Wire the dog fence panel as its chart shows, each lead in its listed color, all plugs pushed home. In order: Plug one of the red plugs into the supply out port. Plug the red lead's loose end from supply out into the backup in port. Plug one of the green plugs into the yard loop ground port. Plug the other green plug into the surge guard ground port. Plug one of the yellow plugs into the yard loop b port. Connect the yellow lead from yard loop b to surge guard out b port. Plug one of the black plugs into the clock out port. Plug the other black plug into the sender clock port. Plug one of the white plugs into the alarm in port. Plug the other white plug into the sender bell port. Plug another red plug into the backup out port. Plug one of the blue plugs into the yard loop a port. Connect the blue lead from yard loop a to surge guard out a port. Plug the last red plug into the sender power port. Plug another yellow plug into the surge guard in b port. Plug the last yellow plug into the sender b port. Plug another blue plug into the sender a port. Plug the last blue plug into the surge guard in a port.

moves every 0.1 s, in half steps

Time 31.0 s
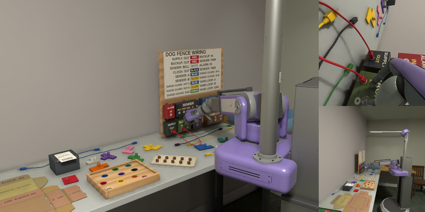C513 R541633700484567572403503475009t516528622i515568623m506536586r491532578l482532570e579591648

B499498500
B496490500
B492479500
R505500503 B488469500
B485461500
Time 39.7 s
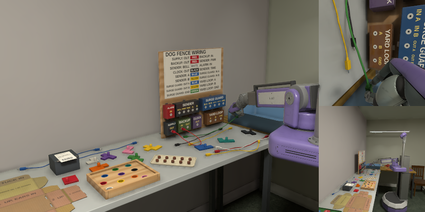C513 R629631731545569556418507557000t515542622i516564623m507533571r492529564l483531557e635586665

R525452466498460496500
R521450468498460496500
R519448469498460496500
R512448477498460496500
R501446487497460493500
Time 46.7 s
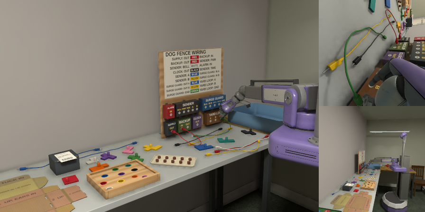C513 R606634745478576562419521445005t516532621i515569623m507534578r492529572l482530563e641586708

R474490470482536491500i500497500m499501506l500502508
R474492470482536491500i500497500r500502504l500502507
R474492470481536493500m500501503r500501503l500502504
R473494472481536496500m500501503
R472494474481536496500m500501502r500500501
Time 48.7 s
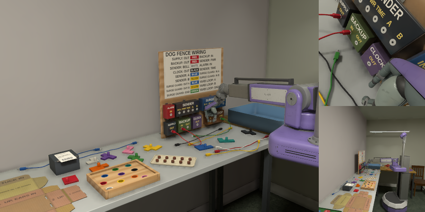C513 R580634717509599494415511551007t515530622i515566623m507536587r492531578l482532570e610578686

R476502474486534512500
R476502474487534513500
R478500475488536516500
R478502475488536516500
R478502475488536516500
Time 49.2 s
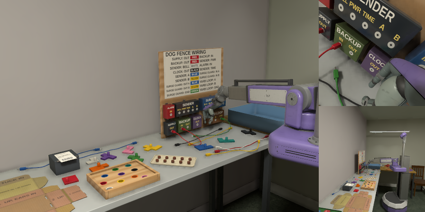C513 R573635711493598482433509574007t515530622i515566623m507536587r492531578l482532570e608580679

R476504474490536517500
R477504472491534518500
R477506472493534519500
R479506473493536519500
R479506473493536519500
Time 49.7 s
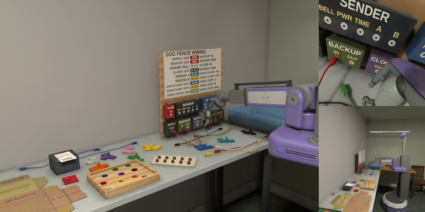C513 R566636704472594481458506590007t515530622i515566623m507536587r492531578l482532570e606584669

R478506471496536519500
R478506471498536520500
R478508471498536520500
R478512471498534520500
R478512471500534519500
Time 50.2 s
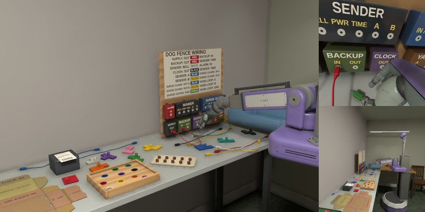C513 R560638698452587490486504599007t515529622i515566623m507536587r492531578l482532570e603589655

R476516469501530517500
R475516471501524514500
R484512481
hold
hold
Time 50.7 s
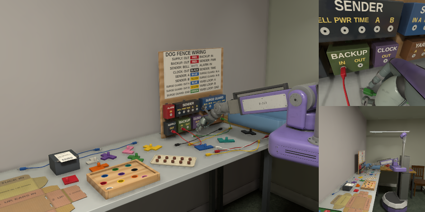C513 R555641693444583498499503600007t515529622i515566623m507536587r492531578l482532570e599594646

hold
hold
hold
R503500502500502500500
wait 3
R497510512
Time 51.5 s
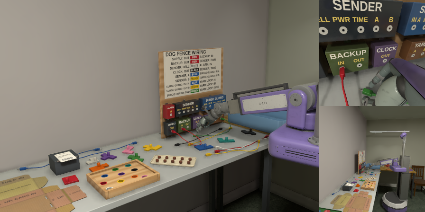C513 R555641693444583498500503600007t515529622i515566623m507536587r492531578l482532570e599594646

R492524525
R492538528
R495542520
R498538511
R500528504
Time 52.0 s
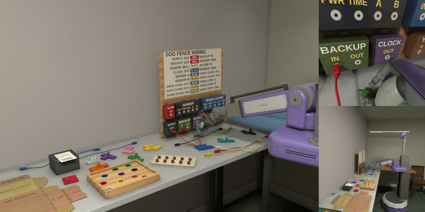C513 R554650699444583498500503600007t515529622i515566623m507536587r492531578l482532570e597602652

R500516500
hold
hold
Rt500501500
Rt500504500i501497499
hold
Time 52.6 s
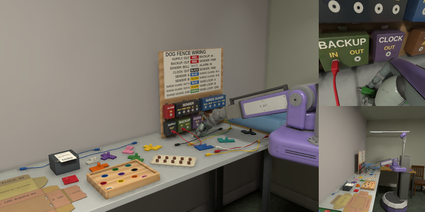C513 R554652699444583498500503600004t516532622i516564622m507536587r492531578l482532570e597604652

Rt500504500i500499500
Rt499504500i499503501
Ri499502500
Rt499503500i500498500
Rt499504500
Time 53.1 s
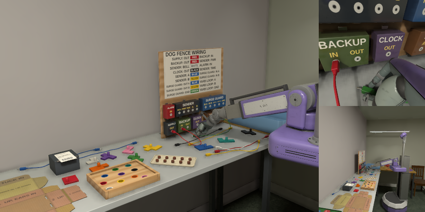C513 R554652699444583498500503600000t516536622i515564622m507536587r492531578l482532570e597603652

Ri500499500
Rt499504500i500498500
Rt500499500i501495499
Rt499502499i500497500
Rt500509496i501492498m500499498r500500497l501500499
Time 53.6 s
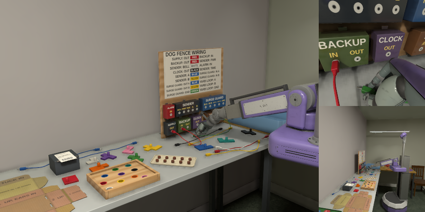C513 R554652699444583498500503600000t516537622i516563622m507536587r492531578l482532570e597603652

Rt501513495i502490498m500498496r500499496l502499496
Rt500508497i501494499m500498496r500499496
Rm500498496r500499496l502499496
Rt500506498m500498496r500499496l501499496
Rm500498496r500499496l501499496
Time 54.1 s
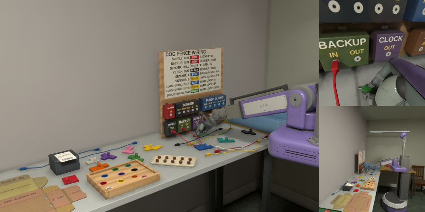C513 R554652699444583498500503600000t516539622i516562622m506534581r492530573l483530564e597604652

Rm500499496r500499496l501500497
Rm500499496r500499496l501500498
R503494499m500499496r500499496l500501498
R503484499m500499496r500500496
R504468500500502500500
R512450500m500500497l501500500
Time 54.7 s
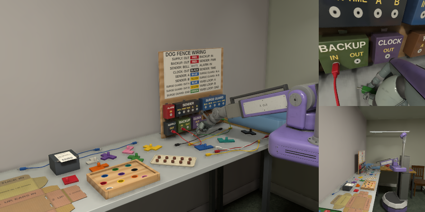C513 R554649699444583498501503600000t515538622i516562622m506533575r492529567l483531559e597601652

R523430500500508500500r499500497
R538410507500518500500
R553404513500528500500
R564408522500534500500t502509497i501493499m500500498l500501500
R573416530500536500500t502510496i501491498r500500497l500500499
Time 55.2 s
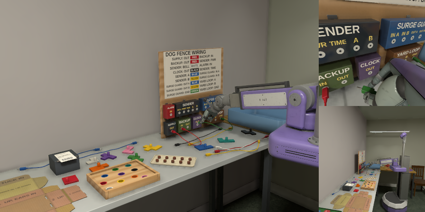C513 R564628701445583507518503598000t516539622i516562622m506533573r492529566l483531559e602584649

R581424537502536501500t502512495i502489497m500500497
R585434544502538501500t502513495i502487497r500500497
R590444552500538500500t501514494i502485496l501500500
R592452557500538500500t502515494
R592462560500538500500
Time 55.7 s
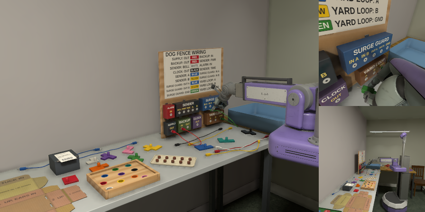C513 R585613713449583524547503588000t516539621i516562622m507533570r492528564l483531557e611571653

R595470564500538500500
R593478567500538500500
R591486573501538498500
R585496579501540498500
R574506582500534500500
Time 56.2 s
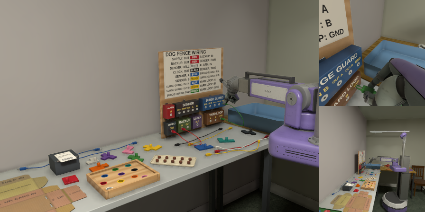C513 R608608731459583539573503568000t516539622i516562622m507533570r492528564l483531557e619567666

R561516581500524500500
R540522573500514500500
R517526557
R505520538501504498500
R500510516t501510496i502490498l501500500
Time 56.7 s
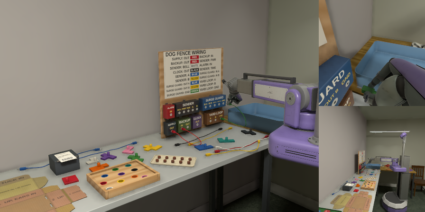C513 R617613747464583543581504559000t516539622i516562622m507533570r492528564l483531557e621571682

R500500504t500506498i501494499
Rm500500501r500501499l501500501
Rl501500502
Ri500495499m500500502
hold
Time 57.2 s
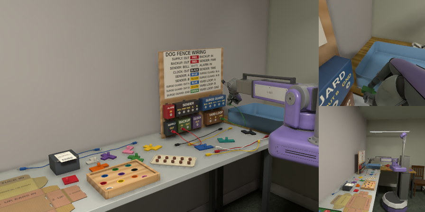C513 R617613748465583544581503559000t516538622i516562622m507533571r492529565l483531557e621571683

R499498497
R498498496
hold
hold
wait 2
R498498503
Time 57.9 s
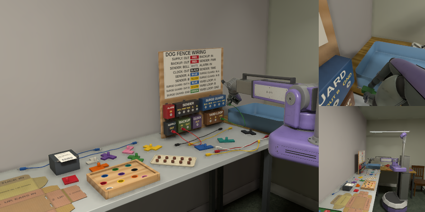C513 R616613748465583544581503559000t516538622i516562622m507533572r492529565l483531557e620571683

R495498509
R491500511
R491500511
R491500511
R494498510
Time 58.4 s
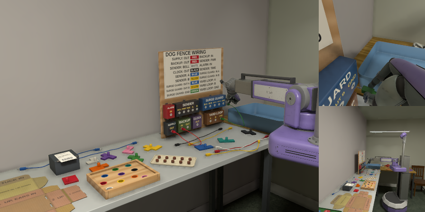C513 R614613751465583544581503559000t516538622i516562622m507533572r492529565l483531557e619571686

R495498509
R493498508
R493498508500502500500
R493498508500504500500
R495498504
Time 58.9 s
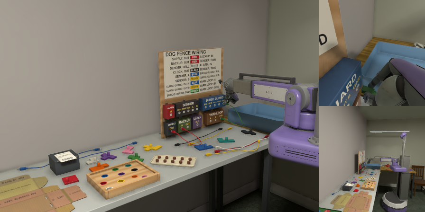C513 R613613753466583544582503558000t515538622i516562622m507533572r492529565l483531557e617571688

hold
Rt502508497i501494499r499500499
Rt502507497
hold
Rt502512495i501489497l501500502
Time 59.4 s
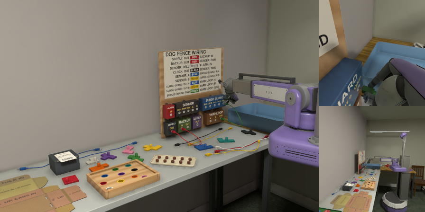C513 R612613753466583544582503557000t516538622i516562622m507533572r492529565l483531557e616571688

R497498501t503520491i503481494
R496498502500502500500m500500499l500500501
R496498502500504500500t502515494i502485496m500500498r500500498l500500499
R495500504500504500500t503518492i503482494
R491500507500506500500t503521490i504478493
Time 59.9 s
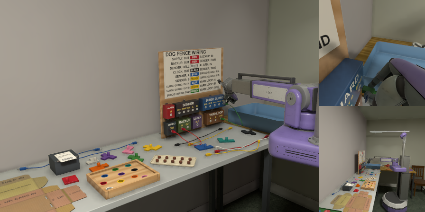C513 R612613754467583545583503556000t516540621i516562622m507533571r492529564l482530557e615571689

R489500507500508500500t504523488i505475491
R486500508500508500500t505526486i505472489
R485500510500508500500t505528485i506468487
R482502510500508500500t506527486
R482502510502506501500t506526486
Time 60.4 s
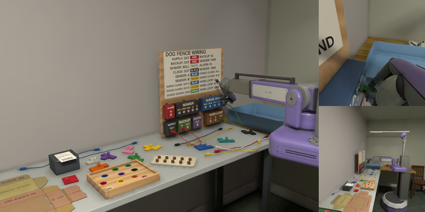C513 R610613755470583547587503549000t514542620i516563622m507533571r492529564l482530557e610571692

R481504512502504501500
R481504512
Rt507525486
hold
hold
